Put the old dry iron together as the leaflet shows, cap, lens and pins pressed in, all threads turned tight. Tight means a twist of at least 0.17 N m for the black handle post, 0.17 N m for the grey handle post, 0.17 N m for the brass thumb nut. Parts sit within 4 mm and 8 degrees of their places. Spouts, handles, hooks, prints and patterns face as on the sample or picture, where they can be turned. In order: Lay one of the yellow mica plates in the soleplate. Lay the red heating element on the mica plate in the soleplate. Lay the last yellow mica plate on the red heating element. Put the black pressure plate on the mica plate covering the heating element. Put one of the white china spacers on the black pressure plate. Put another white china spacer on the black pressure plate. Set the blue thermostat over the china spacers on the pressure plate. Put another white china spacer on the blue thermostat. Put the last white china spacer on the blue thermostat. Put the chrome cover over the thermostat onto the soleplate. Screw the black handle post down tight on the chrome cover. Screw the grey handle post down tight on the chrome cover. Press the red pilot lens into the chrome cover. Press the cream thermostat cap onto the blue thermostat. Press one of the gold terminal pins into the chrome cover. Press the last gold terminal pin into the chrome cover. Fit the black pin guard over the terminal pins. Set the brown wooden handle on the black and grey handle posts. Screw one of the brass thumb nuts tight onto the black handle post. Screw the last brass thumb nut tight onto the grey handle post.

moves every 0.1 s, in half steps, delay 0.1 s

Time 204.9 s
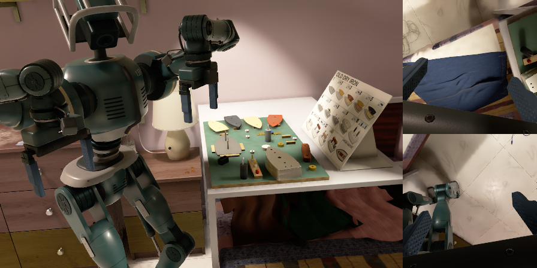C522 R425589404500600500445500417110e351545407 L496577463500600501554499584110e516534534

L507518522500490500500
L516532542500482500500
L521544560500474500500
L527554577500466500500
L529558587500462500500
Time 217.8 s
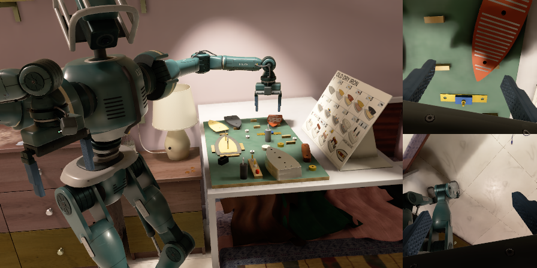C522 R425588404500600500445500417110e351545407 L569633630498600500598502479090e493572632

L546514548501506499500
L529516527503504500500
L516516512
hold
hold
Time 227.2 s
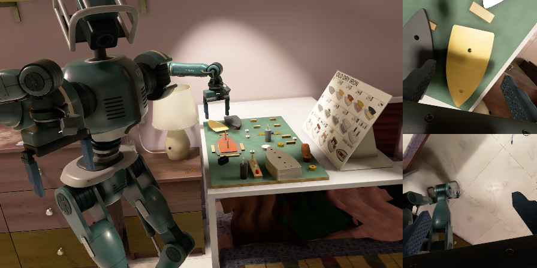C522 R425589404500600500445500417110e351545407 L508635626498600500406498465090e435577640

hold
hold
L500500500
hold
L500504500500500500487
L500510500
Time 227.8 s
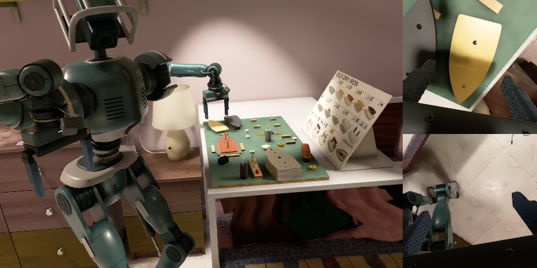C522 R425588404500600500445500417110e351545407 L507636629499600501407499464090e434577640

L500520500
L500532500
L500540500e511488502
L501540499e517474505
L500534500e517472505
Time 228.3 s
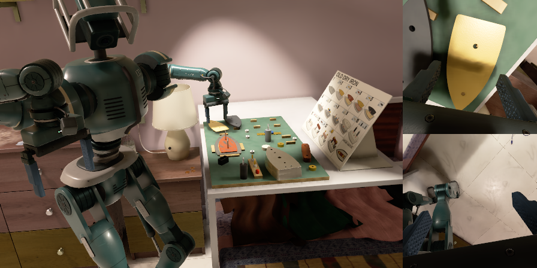C522 R425588404500600500445500417110e351545407 L507643629499600501407499464077e435577640

L500524500500500500500e513480504
L500512500e506488503
L500504500e504492501
Le500498500
hold
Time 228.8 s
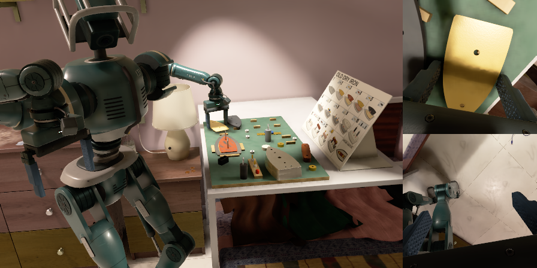C522 R425589404500600500445500417110e351545407 L507649629499600501407499463077e437572641

hold
L500500500500500500491
hold
hold
hold
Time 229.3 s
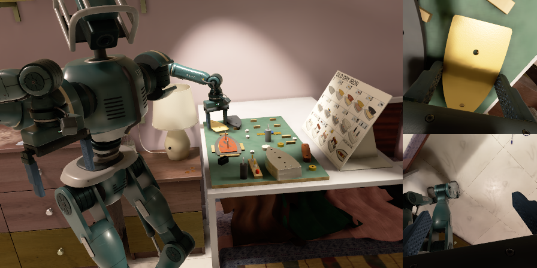C522 R425589404500600500445500417110e351545407 L507649629499600501407499463071e437572641

L500494500
L499484499
L500466494500502500500
L502446486500506500500
L506440464500510500500e504490501
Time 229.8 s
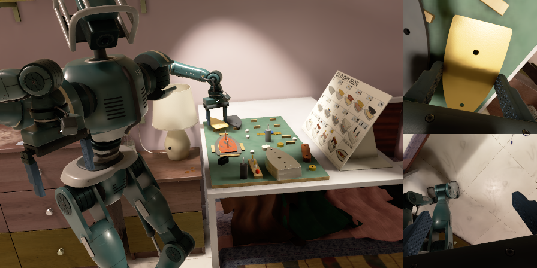C522 R425589404500600500445500417110e351545407 L507643628499600501407499464071e437571641

L509450435500514500500e521498503
L513466412500516500500e541498508
L516480400499516501500e560500509
L516492397499514501500e572504507
L516498397500514500500e579504505
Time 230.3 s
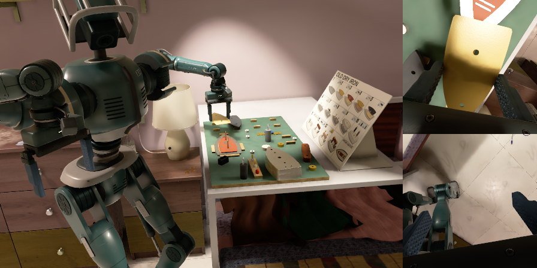C522 R425589404500600500445500417110e351545407 L511633607498600501403499477071e444569642

L514500396500516500500e595504498
L516500397500516500500e602502493
L515502405497514500500e600502483
L514502415497512500500e593500479
L509504435500510500500e574502479
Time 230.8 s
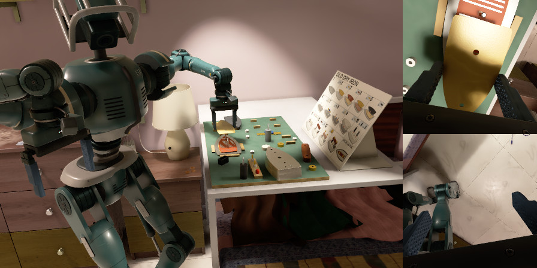C522 R425589404500600500445500417110e351545407 L515633580499600501400499490071e470570641

L505508459500506500500
L503508479
hold
L500500500500502500500
hold
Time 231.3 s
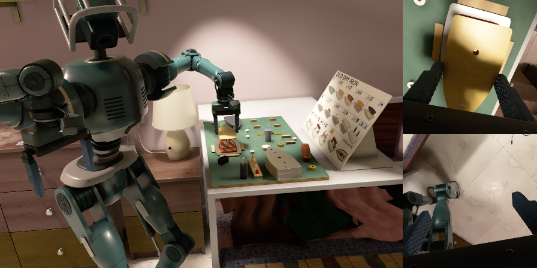C522 R425589404500600500445500417110e351545407 L516635572499600501400499494071e482570637

hold
L500508500
L500514500499500499500
L500516500
L500516500
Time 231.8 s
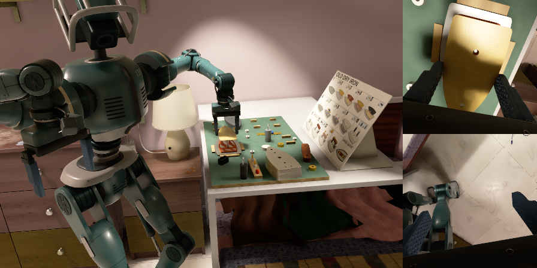C522 R425589404500600500445500417110e351545407 L516637573499600501400499495071e482570637

L500522500
L500528500
L500536500
L500542500
L500536500
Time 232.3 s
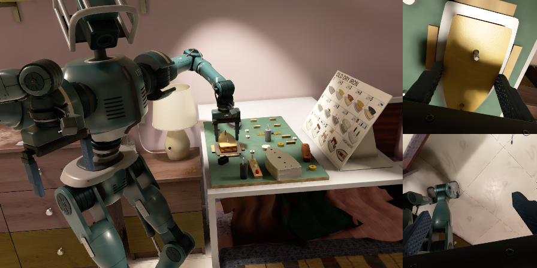C522 R425589404500600500445500417110e351545407 L516644573499600501400499495071e483569637

L500522500
L500510500
hold
hold
L500504500500500500510
L500504500500500500508
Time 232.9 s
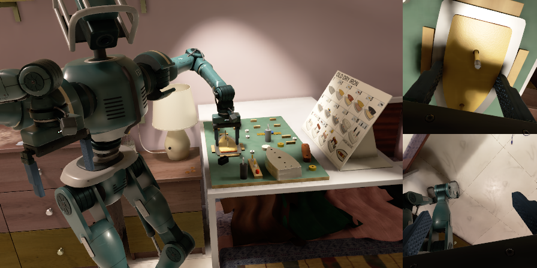C522 R425589404500600500445500417110e351545407 L516648573499600501400499495071e485569636

hold
hold
L500498500
L500488500
L500474503500498500500
L502454515500488500500
